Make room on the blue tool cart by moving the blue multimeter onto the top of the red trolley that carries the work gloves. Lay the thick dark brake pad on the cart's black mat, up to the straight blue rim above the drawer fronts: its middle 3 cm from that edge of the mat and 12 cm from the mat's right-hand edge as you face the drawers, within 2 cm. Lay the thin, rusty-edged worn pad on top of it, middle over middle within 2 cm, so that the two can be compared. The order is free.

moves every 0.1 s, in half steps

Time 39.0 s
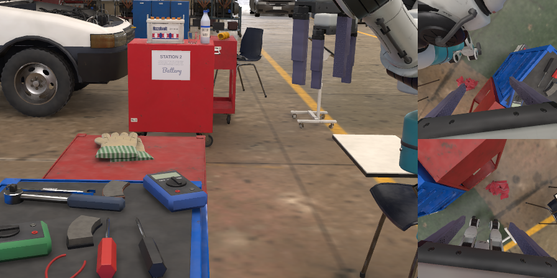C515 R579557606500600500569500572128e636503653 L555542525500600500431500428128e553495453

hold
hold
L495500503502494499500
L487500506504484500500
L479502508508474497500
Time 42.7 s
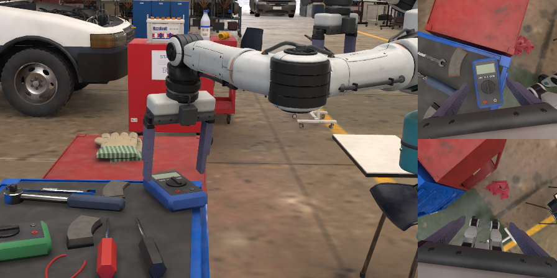C515 R579557606500600500569500572128e636502653 L485594533491598519590500544109e535531460

L501548497
L499540498
L500528500
L500516500
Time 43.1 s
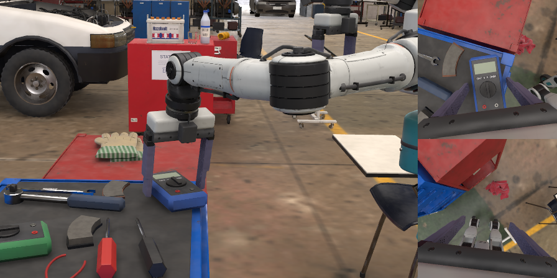C515 R579557606500600500569500572128e636502653 L485603533491598519590500544109e535532460

hold
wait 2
L500500500500500500460
L500500500500500500460
L500500500500500500460
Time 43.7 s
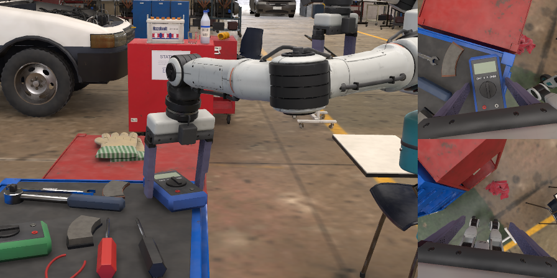C515 R579557606500600500569500572128e636502653 L484604533491598519590500544092e535532460

L500500500500500500460
L500500500500500500490
L500500500500500500490
L500494500500500500490
L500482500
L499466503
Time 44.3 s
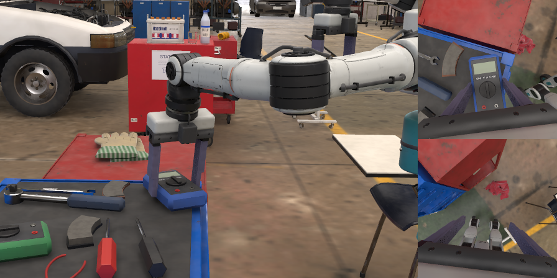C515 R579557606500600500569500572128e636502653 L484602533491598518590500544085e535532460

L500454504
L500450507
L499462510
L499478510
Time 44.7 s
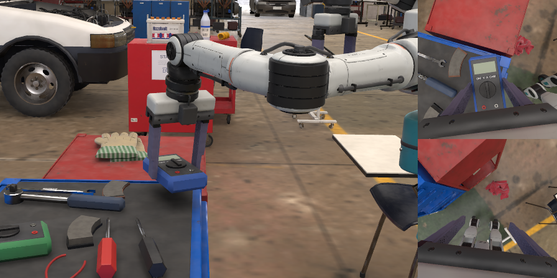C515 R579557606500600500569500572128e636502653 L484594534491598518590500544085e534532461

L499490506
hold
hold
L498498520500502500500
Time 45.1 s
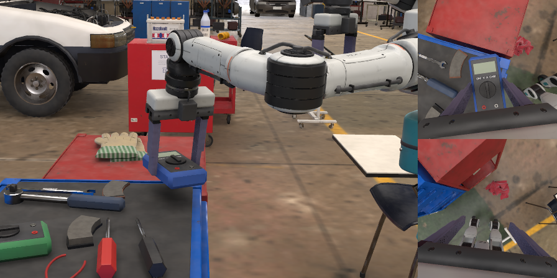C515 R579557606500600500569500572128e636502653 L484592535491598519590500544085e534532461

L496500543500504500500
L495502571500508500500e466514555
L492502592501514502500e460516572
L491502602501520502500e460518584
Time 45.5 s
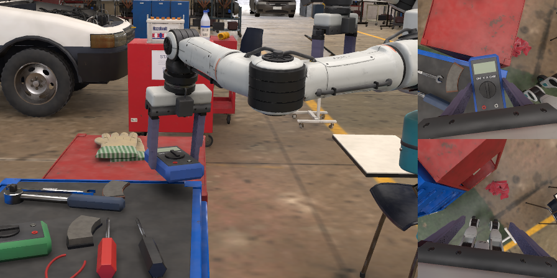C515 R579557606500600500569500572128e636502653 L483593549492598519592500538085e527535473

L492502604501524502500e465518591
L490502605501524502500e471514594
L491504607501526502500e475508603
L491506607501526502500
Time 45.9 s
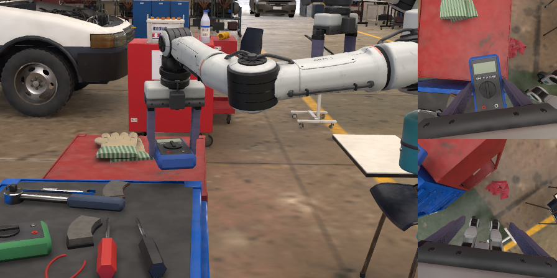C515 R579557606500600500569500572128e636502653 L481594573496598520598500520085e520538494

L490510605503524501500
L491530595503520501500
L493550580501516502500
L494564551501510502500
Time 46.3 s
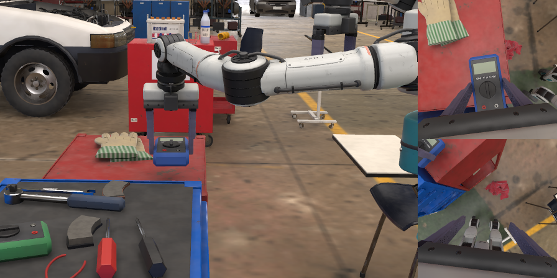C515 R579557606500600500569500572128e636502653 L479601594500598520600499504085e519541516

L496566524501504502500
L497556507
L498540501
L499526498
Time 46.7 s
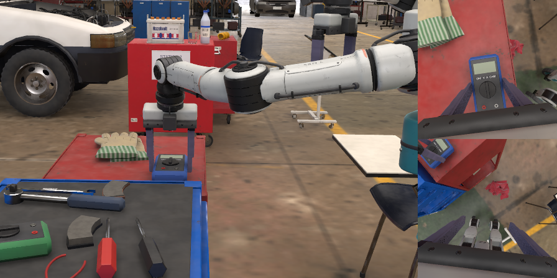C515 R579557606500600500569500572128e636502653 L478613597499598521600500502085e521545521

L502518499
hold
L500502500
hold
hold
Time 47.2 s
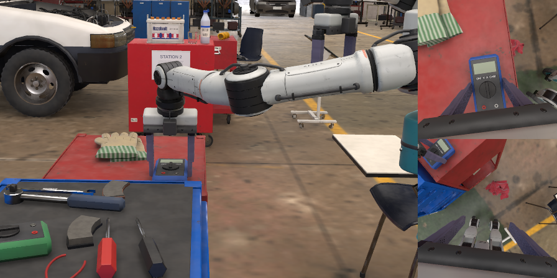C515 R579557606500600500569500572128e636502653 L479616597499598521600500502085e521546521

L500498500
hold
hold
hold
L500500500500500500514
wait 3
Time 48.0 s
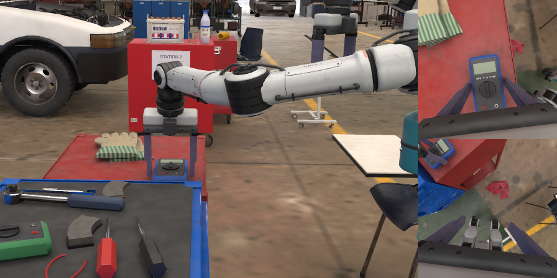C515 R579557606500600500569500572128e636502653 L479616597500598521600500502097e521546521

hold
hold
L500494500
L500476500
L498450497
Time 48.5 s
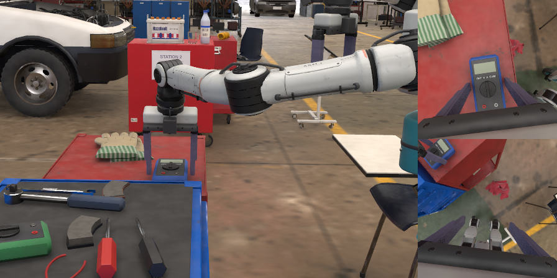C515 R579557606500600500569500572128e636502653 L479613597499598521600500502099e521546521

L496424490
L493412474
L486420447
L478444419497500499500
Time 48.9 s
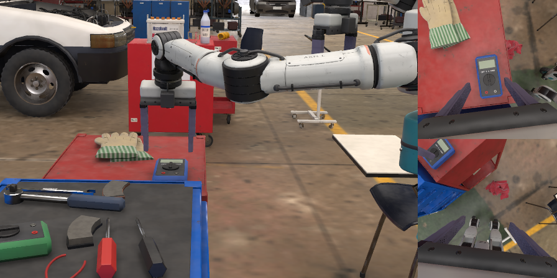C515 R579557606500600500569500572128e636502653 L477596591499598521600500502099e519538514

L473472404494500499500
L470492399492502498500
L469502397492502498500
L470504396492500498500
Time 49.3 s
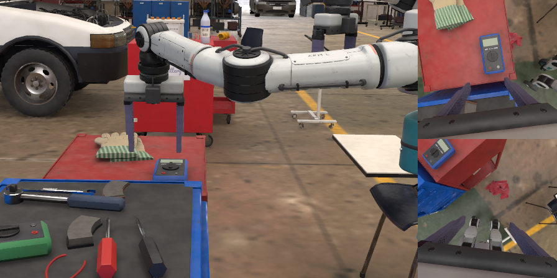C515 R579557606500600500569500572128e636502653 L470592569500599516600500501099e519536501

L470504396491500501500
L470504396488500500500
L470504396488500500500
L469504394490500499500
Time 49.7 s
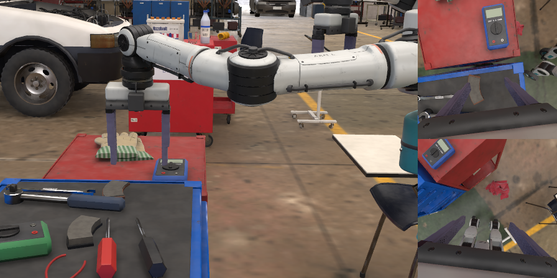C515 R579557606500600500569500572128e636502653 L464593546500600509600500501099e520535491

L469504394490500499500
L469504397491500501500
L469502397491500501500
L470502396493500500500
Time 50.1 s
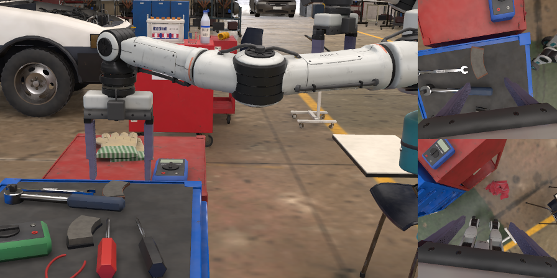C515 R579557606500600500569500572128e636502653 L457594523500600503600500501099e522534484

L471502400496500500500
L473502408496500500500
L477502422
L482502441
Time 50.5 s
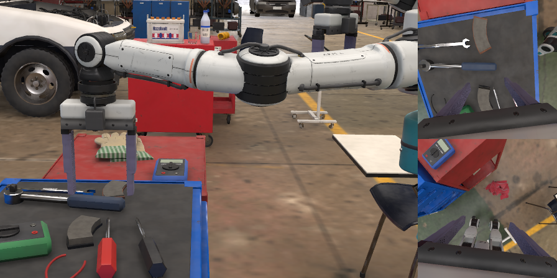C515 R579557606500600500569500572128e636502653 L451594502500600500600500501099e523533481

L486500459
L492500476
L498500489
hold
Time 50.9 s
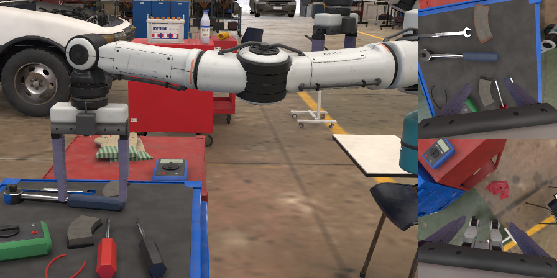C515 R579557606500600500569500572128e636502653 L450594496500600500600500501099e523533481

hold
L496504486500500500460
L494506471500500500460
L492508465500500500460
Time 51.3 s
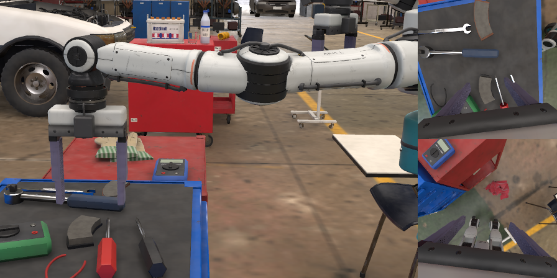C515 R579557606500600500569500572128e636502653 L449595493500600500600500501099e523533481

L492510460
L492514460500500500471
L492520465
L494528475
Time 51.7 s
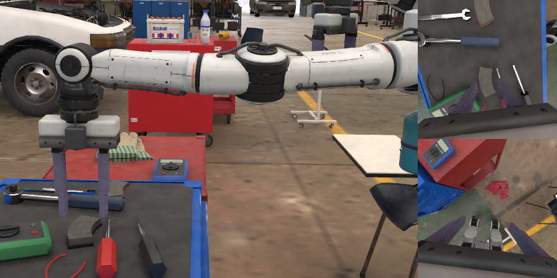C515 R579557606500600500569500572128e636502653 L447598485500600501600500501059e522533483

L497534483
L497530492
L499524498
L500514500
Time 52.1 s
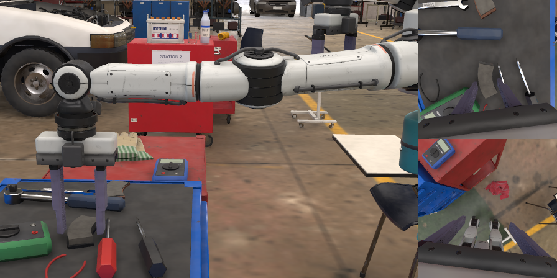C515 R579557606500600500569500572128e636502653 L447604483500600500600500501057e522535485

hold
hold
hold
L500498500500498500460
L500500500500498500460
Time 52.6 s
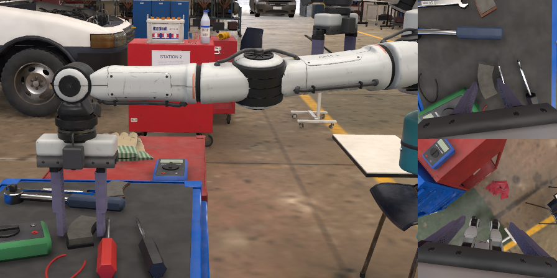C515 R579557606500600500569500572128e636502653 L447605482500600500600500502057e522535485

L500500500500500500460
hold
L500500500500500500460
L500500500500500500490
L500492500500500500490
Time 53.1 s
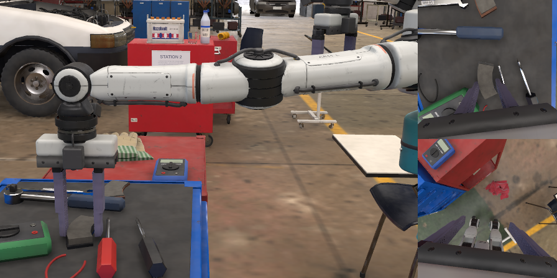C515 R579557606500600500569500572128e636502653 L447605482500600500600500502049e522535485

L500480500500500500490
L501464502
L502452503
L505452504
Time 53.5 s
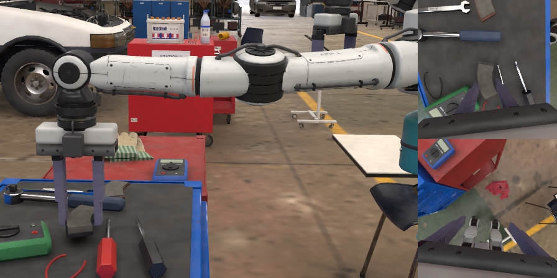C515 R579557606500600500569500572128e636502653 L447599483500600500600500502049e522533484

L507464507
L507480507
hold
hold
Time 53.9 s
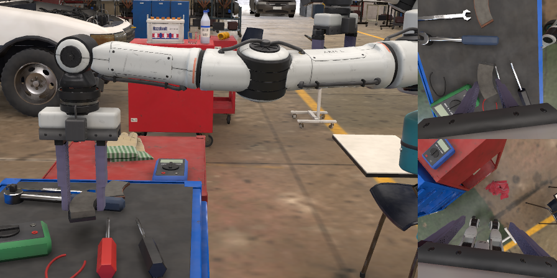C515 R579557606500600500569500572128e636502653 L448594484500600500600500502049e523531481

hold
L513498513
L528498530
L546498547
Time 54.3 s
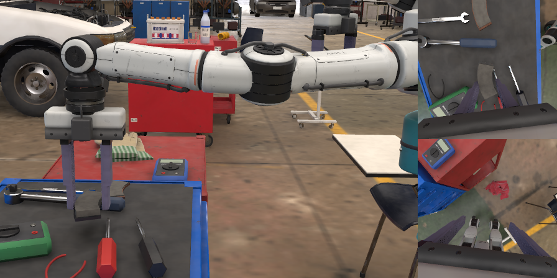C515 R579557606500600500569500572128e636502653 L451594487500600500600500502049e525532476

L562498561
L571500569
L574500574
L573498575502500499500
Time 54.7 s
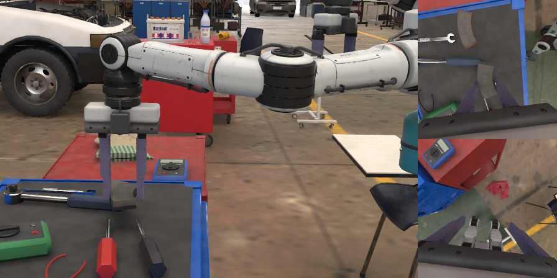C515 R579557606500600500569500572128e636502653 L465595501500600499600500502049e531532465

L571500576
L570502574
L567508569
L553520554
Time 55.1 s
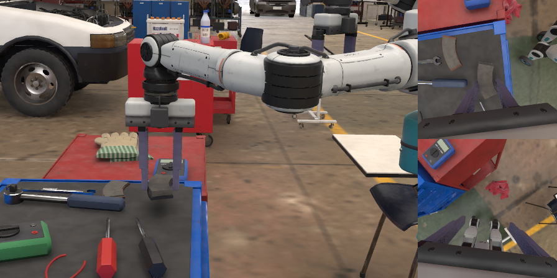C515 R579557606500600500569500572128e636502653 L481596517500600499600500502049e532532463

L537532540
L519536523
L508532509
L502522503
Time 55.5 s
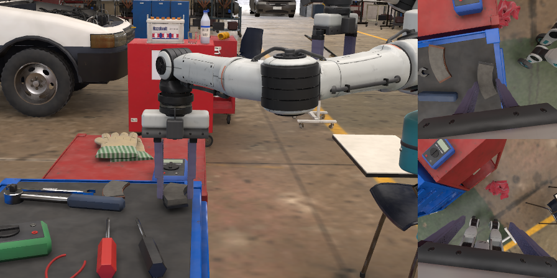C515 R579557606500600500569500572128e636502653 L486603523500600500600500502049e532533464

L501514502
L500508500
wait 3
L500498500
hold
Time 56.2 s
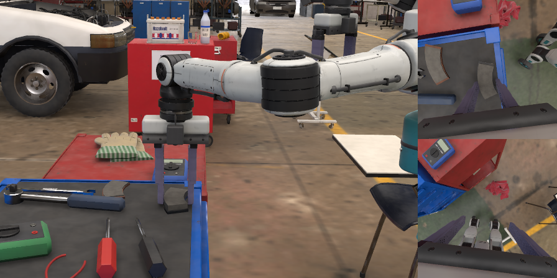C515 R579557606500600500569500572128e636502653 L486605523500600500600500502049e532534464

hold
hold
L500500500500500500517
hold
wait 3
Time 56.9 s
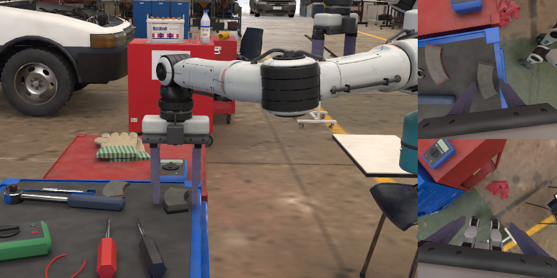C515 R579557606500600500569500572128e636502653 L486605523500600500600500502066e532534464

hold
L500494500
L498476501
L485462510
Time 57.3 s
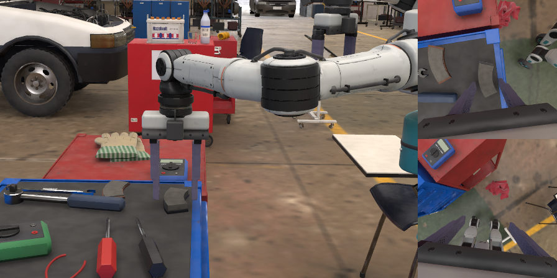C515 R579557606500600500569500572128e636502653 L486602523500600500600500502066e532534464

L459456528
L435462543
L420478553
L413494557
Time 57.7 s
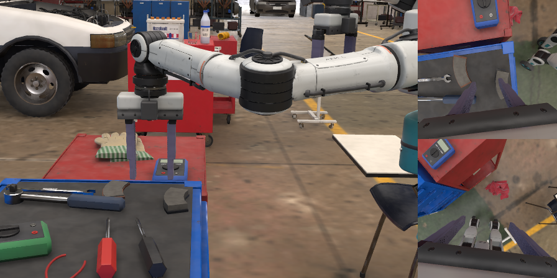C515 R579557606500600500569500572128e636502653 L471595533501600500600499502066e524536477

L413500557
L421504552
L435510543
L451514531
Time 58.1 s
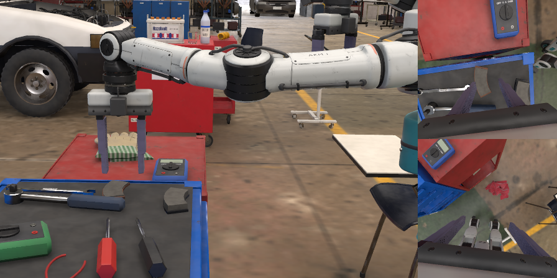C515 R579557606500600500569500572128e636502653 L457596543502600500600498502066e518536502

L468518517
L484516508
L494510501
hold
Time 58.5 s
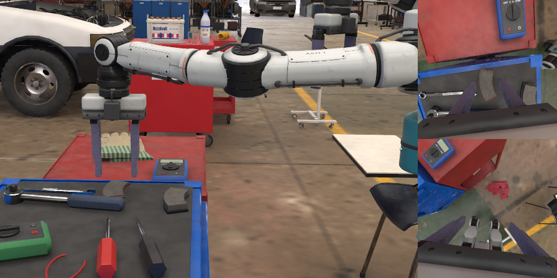C515 R579557606500600500569500572128e636502653 L453599545501600500600499502066e518536510

L497500499
hold
hold
L498516501
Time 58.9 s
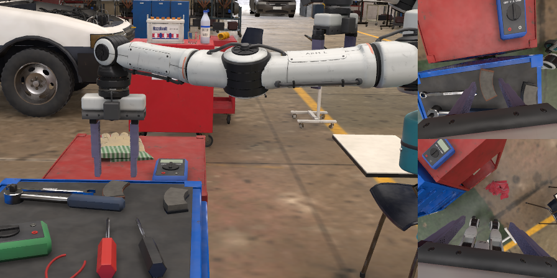C515 R579557606500600500569500572128e636502653 L452599545500600500600500502066e518536510

L496532500
L497536499
L500528500
L500514500
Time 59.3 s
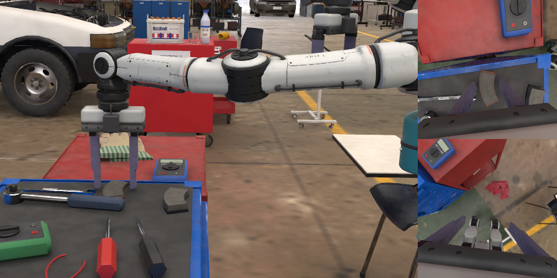C515 R579557606500600500569500572128e636502653 L452606545500600500600500502066e519538511

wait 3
L500500500500500500460
L500500500500500500460
L500500500500502500460
hold
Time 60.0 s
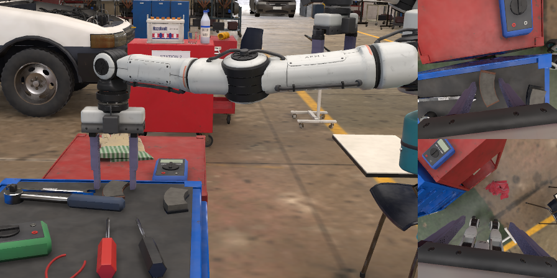C515 R579557606500600500569500572128e636502653 L452606545500600500600500501057e519538511

L500500500500500500460
L500500500500498500490
L500494500500500500490
L500482500500500500490
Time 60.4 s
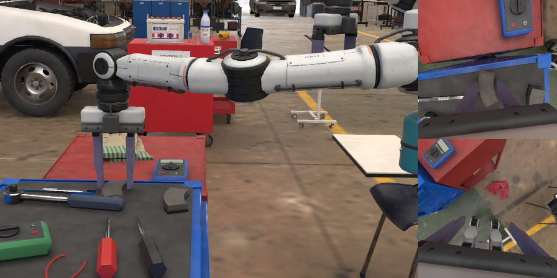C515 R579557606500600500569500572128e636502653 L452606545500600500600500501052e519538511

L502466499
L503456498
L508456497
L511468495
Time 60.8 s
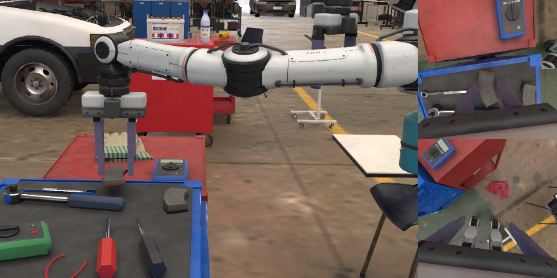C515 R579557606500600500569500572128e636502653 L453597545500600500600500501052e518535509

L508482495
L503492498500500500500
L500498500
hold
hold
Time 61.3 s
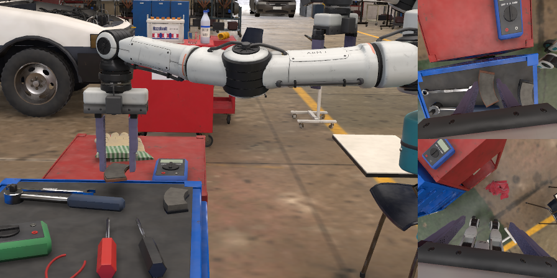C515 R579557606500600500569500572128e636502653 L453596544500600500600500501052e518535506

L516500492
L537500484
L559500470
L578500463
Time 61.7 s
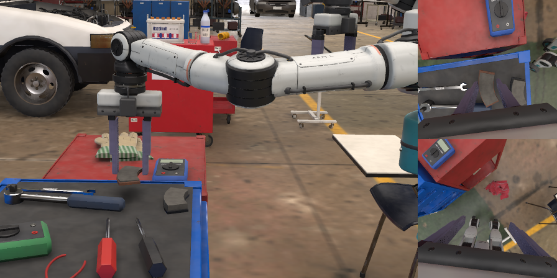C515 R579557606500600500569500572128e636502653 L463596540499600500600501501052e520537494

L589500458
L589502458
L578506463
L565512471
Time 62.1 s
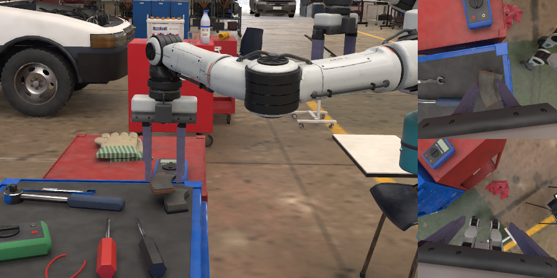C515 R579557606500600500569500572128e636502653 L481597531499600500600501501052e526536473

L544518480
L526520489
L511518495
L502516499
